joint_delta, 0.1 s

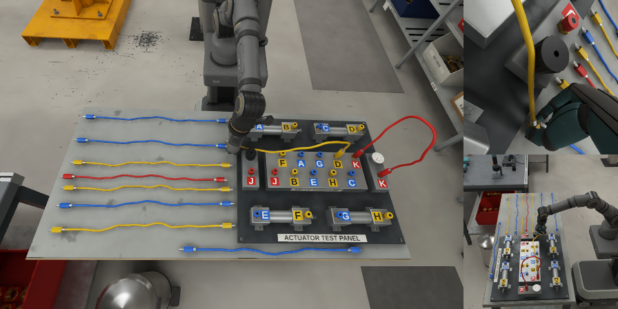R joints -13 41 -10 70 -8 67 20, 546 24 839, -53 -7 -85, 82 -30 -49, 1, tips 13 29 104, 13 50 105, 5 37 61. Torso joints 429. Base. Camera 907 -13 1482, -44 5 -89, 0 100 5

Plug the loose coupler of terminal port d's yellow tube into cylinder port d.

R500499500500500500499499t503526487i505475488m500500497 B500500500
